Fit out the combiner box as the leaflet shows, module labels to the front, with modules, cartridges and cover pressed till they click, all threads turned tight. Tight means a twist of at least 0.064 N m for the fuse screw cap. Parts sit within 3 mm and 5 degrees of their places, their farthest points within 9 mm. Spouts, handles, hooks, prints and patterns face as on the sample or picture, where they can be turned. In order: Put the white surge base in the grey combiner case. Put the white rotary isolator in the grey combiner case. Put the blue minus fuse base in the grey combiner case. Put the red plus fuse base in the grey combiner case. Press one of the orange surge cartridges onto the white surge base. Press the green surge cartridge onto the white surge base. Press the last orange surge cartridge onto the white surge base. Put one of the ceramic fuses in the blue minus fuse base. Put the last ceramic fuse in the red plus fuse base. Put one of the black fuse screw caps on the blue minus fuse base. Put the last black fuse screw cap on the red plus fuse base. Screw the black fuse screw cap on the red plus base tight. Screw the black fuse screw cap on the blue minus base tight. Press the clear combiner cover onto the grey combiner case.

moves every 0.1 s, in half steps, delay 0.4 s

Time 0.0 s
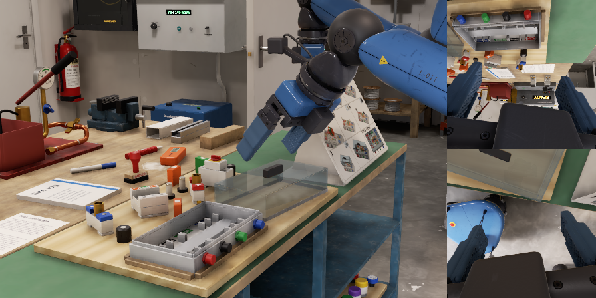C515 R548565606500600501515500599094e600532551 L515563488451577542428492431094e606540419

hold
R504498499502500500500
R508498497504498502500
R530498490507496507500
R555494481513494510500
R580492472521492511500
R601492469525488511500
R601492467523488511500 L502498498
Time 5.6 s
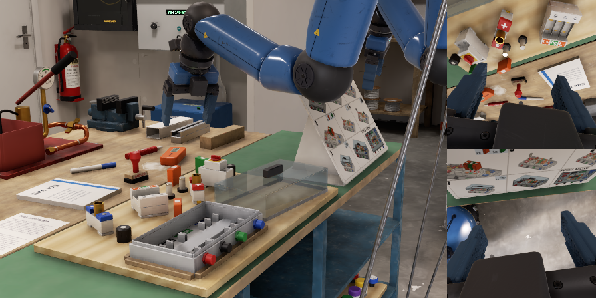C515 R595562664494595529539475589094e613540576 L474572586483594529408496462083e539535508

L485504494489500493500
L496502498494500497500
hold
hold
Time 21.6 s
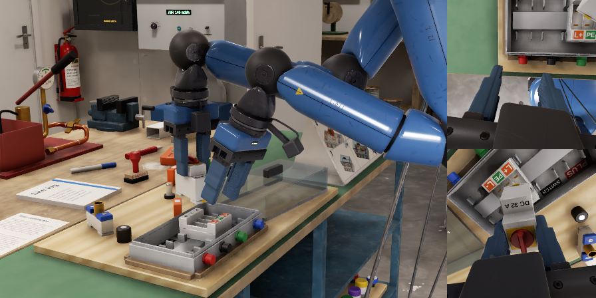C515 R483587539500600501421500438035e557545563 L496588504464593510562515577047e590558479

R500538500
R500522502
R500510500
R500502500
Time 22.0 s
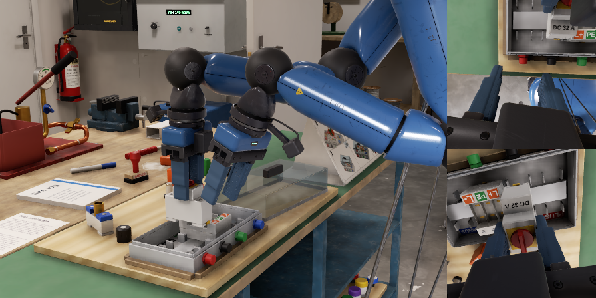C515 R482594527499600501449500414035e556542557 L496588504464593510562515577047e590558479

hold
hold
hold
hold
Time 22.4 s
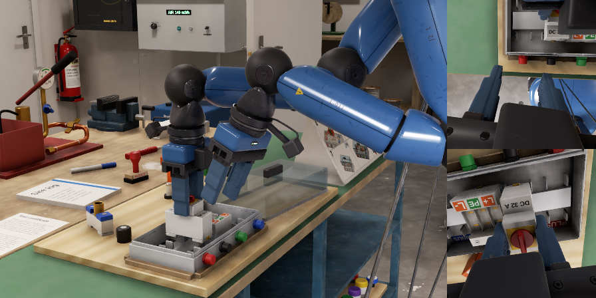C515 R481601527499600501451500413035e556542557 L496588504464593510562515577047e590558479

R502498502
hold
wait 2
R500502498
R498508498
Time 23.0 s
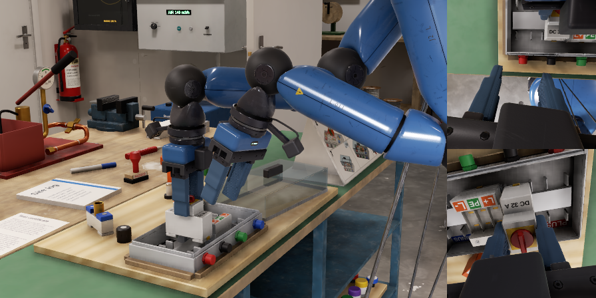C515 R482601527499600501451500413035e556542557 L496588504464593510562515577047e590558479

R498518500
R500524500
R502520500
R502510500
R500504500
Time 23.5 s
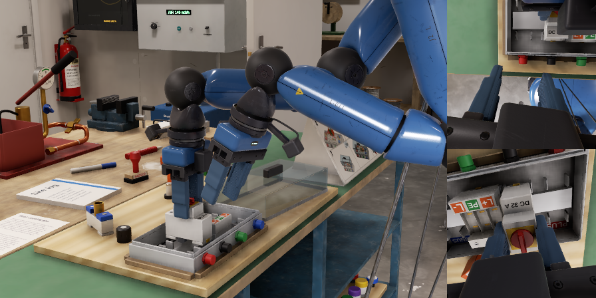C515 R481603527499600501451500413035e556542557 L496588504464593510562515577047e590558479

hold
hold
R500510500
R500520500
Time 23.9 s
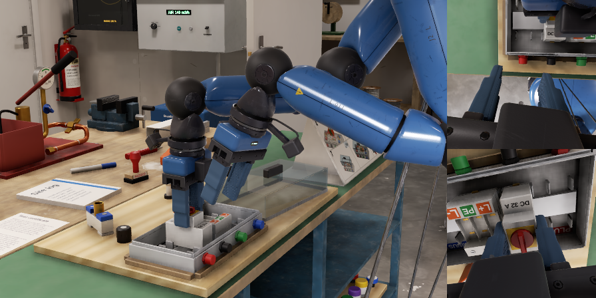C515 R481607527499600501451500413035e556542557 L496588504464593510562515577047e590558479

R502530500
R502538500
R502540502
hold
hold
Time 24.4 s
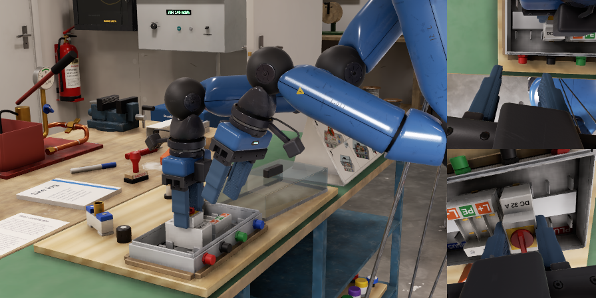C515 R481607527499600501451501413035e555541557 L496587504464593510562515577047e590558479

R502526500
R502514500
R502506500500498500500
R502502500500498500511
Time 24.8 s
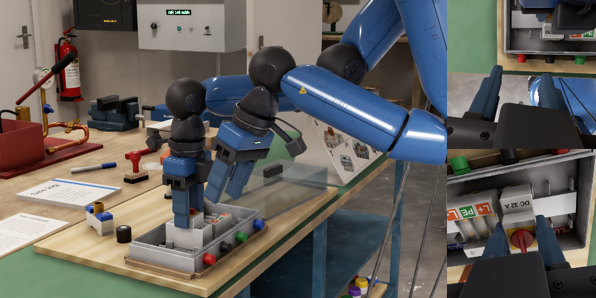C515 R481607527499600501451500413035e554540557 L497587504464593510562515577047e590558479

R500500500
hold
hold
R500498500500500500500
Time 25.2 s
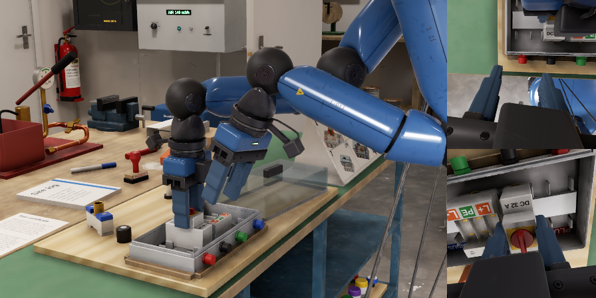C515 R481607527499600501451500413035e556542557 L496588504464593510562515577047e590559479

R500490500
R502478500500502502500
R503450504497506508500
R504426513494516515500
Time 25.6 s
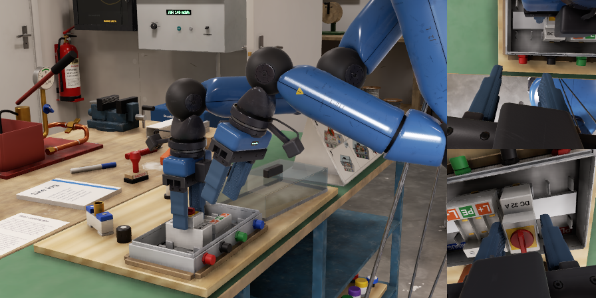C515 R481607527499600501451500413046e556542557 L496588504464593510562515577047e590559479

R512424532489538521500 L498500504500498498500
R523440553485560522519 L491500509500494498540
R533466571479578522500 L475500525502484496540
R538486582475592519500 L456500543507474495540
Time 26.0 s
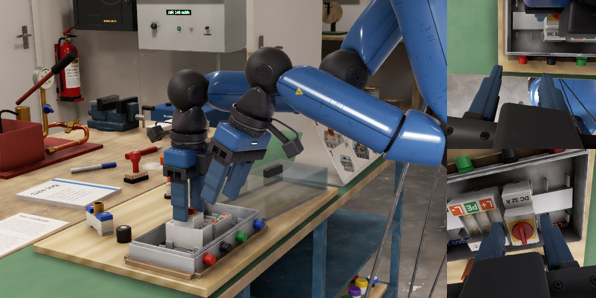C515 R482604527497600500450499413046e558544558 L496588504464593510562515577047e590559479

R541498588472596515500 L436500558511464493540
R543502588470596510500 L423502569515456492540
R545502588471596504500 L416502576517452492533
R545500588472594500500 L413500580517450494500
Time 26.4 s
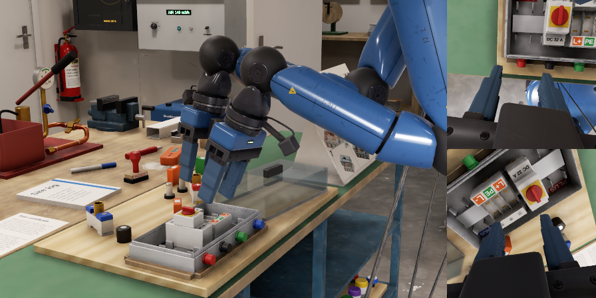C515 R486588538478597494421478443046e571554567 L493588507466593509557513581047e585560479

R545500588472594498500 L413498580517450494500
R547502589474594497500 L415498578515450494500
R549502589476594497500 L413504578511450493500
R549500587476594499500 L413512578509448493500
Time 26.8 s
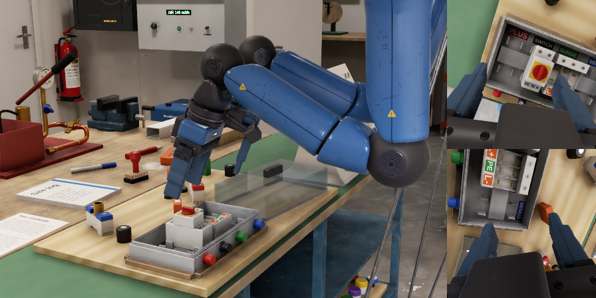C515 R496588557465594494407466516065e589562576 L477588521468594508529501596090e562565485

R547500587473594503500 L416526576505448493500
R544500584473590505500 L420540570501452490500
R537500573477576505500 L434546556495458489500
R531500556483560508500 L450542542491466491500
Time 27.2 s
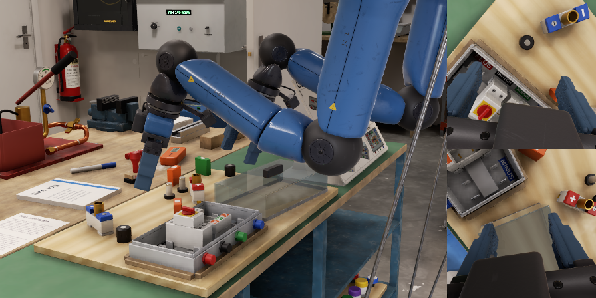C515 R506588577464593500443478579065e601564580 L458589539470595506490491599094e539562498

R520500535489538507500 L471528524491478495500
R510500515494520503500 L487514508490490497500
R503498504
hold
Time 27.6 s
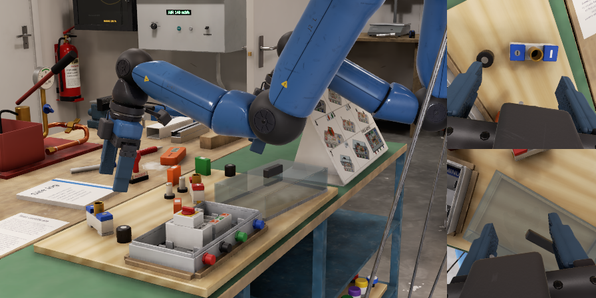C515 R516588595464593506505496600065e610565581 L440596554477597496454493589094e519552513

hold
hold
L498510500
L496520498
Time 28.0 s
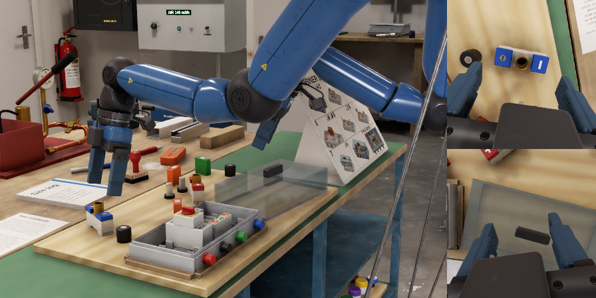C515 R519588600462592507525503597065e613565580 L436600558481597487445501584094e512546519

R500500500 L493538495
L489554493
L489556493502500498500
L493546495
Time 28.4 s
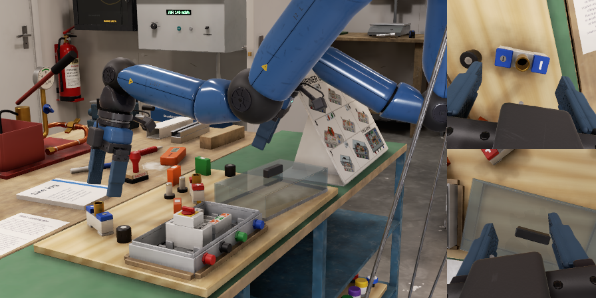C515 R519588600462592507525502597065e613565580 L436601558481597487445500584094e512546519

L495528495
L496512498
L500504500
hold
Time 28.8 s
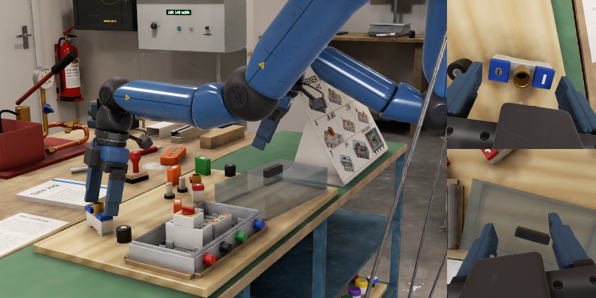C515 R519588600462592507524502597065e613565580 L434610557481597487445500584094e510545519

hold
L500500500500500502460
L500500500500500500460
L500498500500500500460
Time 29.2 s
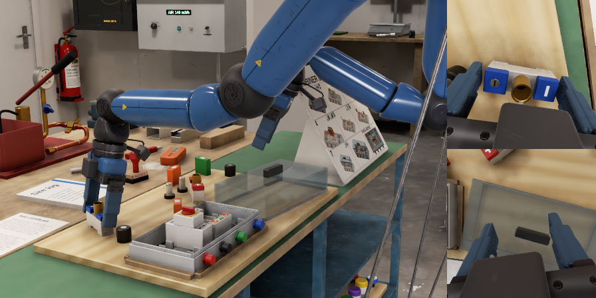C515 R519588600462592507524502597065e613565580 L433616556482598488445500584094e509544519

hold
L500500500500500500460
L500500500500500500490
L500500500500500500490
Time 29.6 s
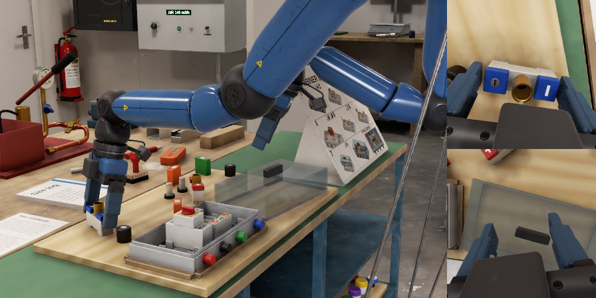C515 R519588600462592507524502597065e613565580 L433616556482598488445500584094e510544519

L500500500500500500490
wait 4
L502490500500502500500
L506476499498506498500
L518450500499520496500
L532428500499536492500
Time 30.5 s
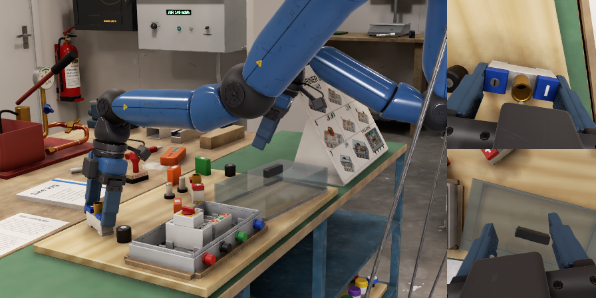C515 R519588600462592507524502597065e613565580 L433616556482598488445500584081e509544519

L553428499498560488500
L569442499496580483500
L579468498496590483500
L581488500498594486500
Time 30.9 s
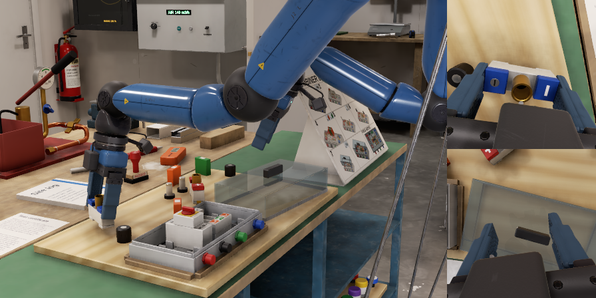C515 R518588600462592507524502597065e613565580 L434612556482598488449501586081e512546518

L583498501502596486500
L583500501504598486500
L583500501505598491500
L583500501507596493500
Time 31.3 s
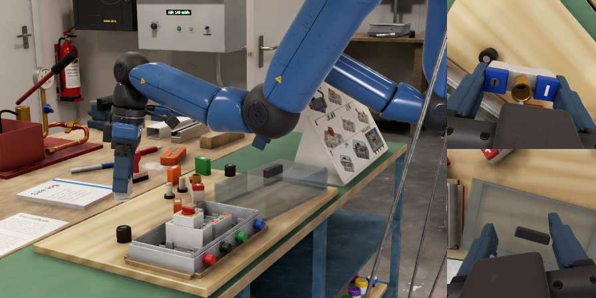C515 R519588600462592507524502597065e613565580 L449598556488599496506505600081e520553513

L583500499511596495500
L581500498513596496500
L581504500514596500500
L579508500514594502500
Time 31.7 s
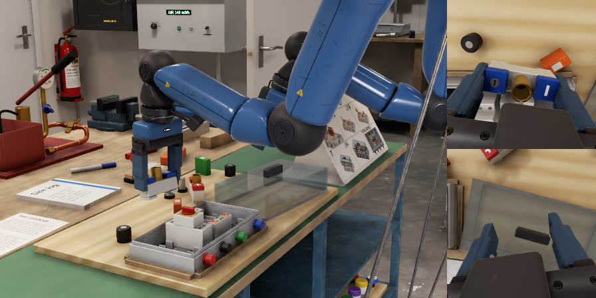C515 R519588600462592507524502597065e613565580 L466597556496600504572500570081e531559507

L568522501514582502500
L557536499514566502500
L536540501510542501500
L518538500504522501500
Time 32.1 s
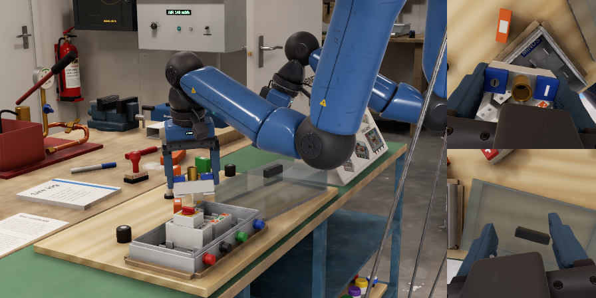C515 R519588600462592507524502597065e613565580 L485598556504599513600495503081e542563500

L506526501
L502512498
hold
L500500500
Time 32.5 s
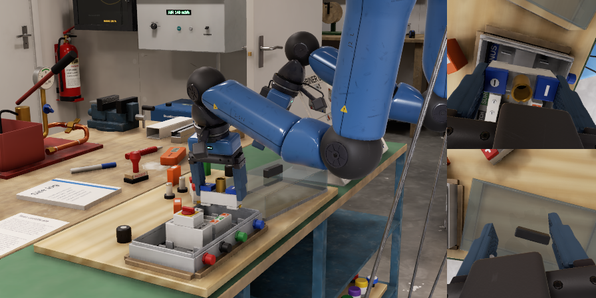C515 R519588600462592507524502597065e613565580 L497605556511598518589499454081e550564494

hold
hold
L498502500502500502500
L498508498
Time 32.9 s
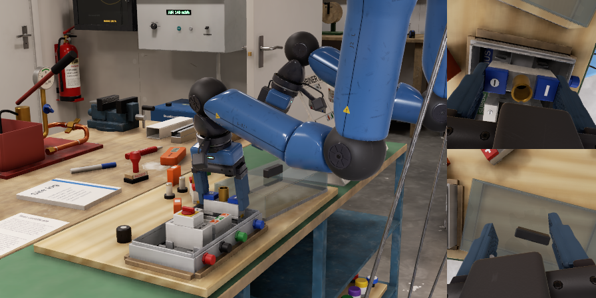C515 R519588600462592507524502597065e613565580 L498608556511598518587499451081e551564493

L500518498
L500524500
L500520500
L500512500
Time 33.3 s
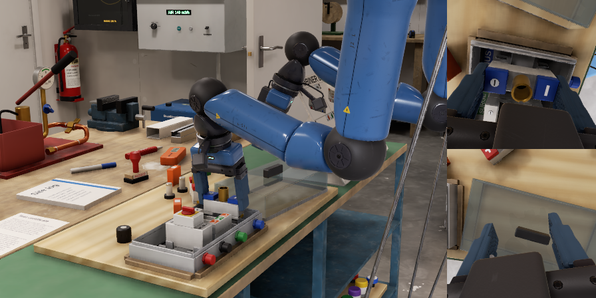C515 R519588600462592507524502597065e613565580 L498609556511598519587500451081e551564493

hold
hold
hold
hold
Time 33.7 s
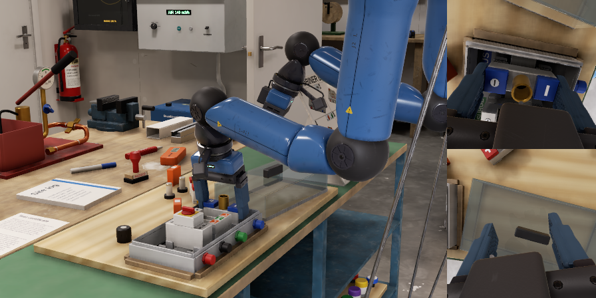C515 R519588600462592507524502597065e613565580 L498613556510598519587500451081e552565493

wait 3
L498508500
L498520500
L498528500
L498536500
L498538500
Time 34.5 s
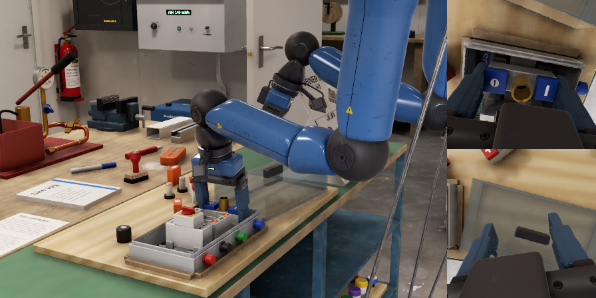C515 R519588600462592507524502597065e613565580 L498614556510598519587500451081e552565492

hold
hold
hold
L498524500
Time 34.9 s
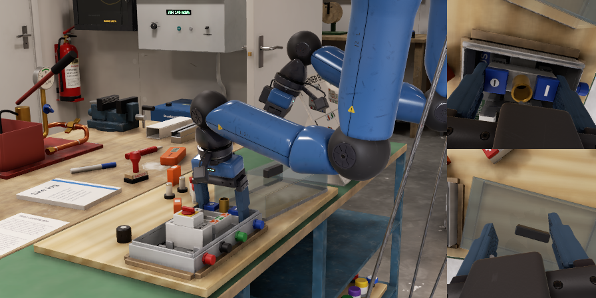C515 R520587600461592508524502597065e613565580 L498614556511598519587500451082e551564493

L498512500
L498504500
L498500500502500500511
L498498500
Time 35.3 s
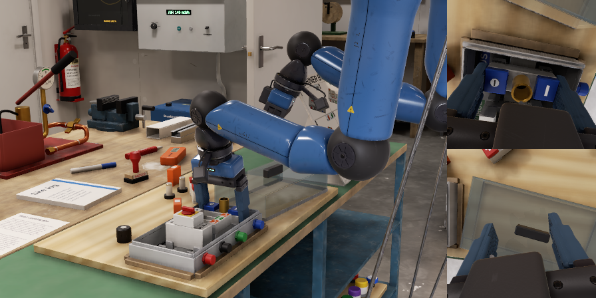C515 R520588600461592507524502597065e613565580 L498614556511598519587500451081e551564493

hold
hold
hold
hold
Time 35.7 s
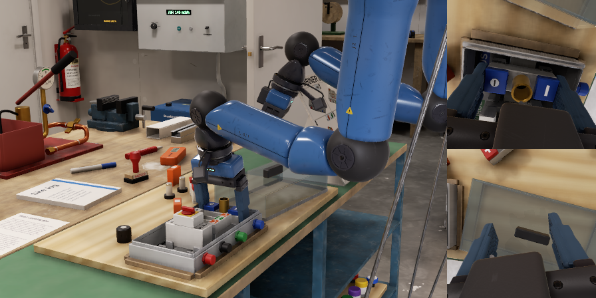C515 R519588600462592507524502597065e613565580 L498614556511597520587500451081e552565492

L502498500
L502490500
L502476500
L497450506499498504500
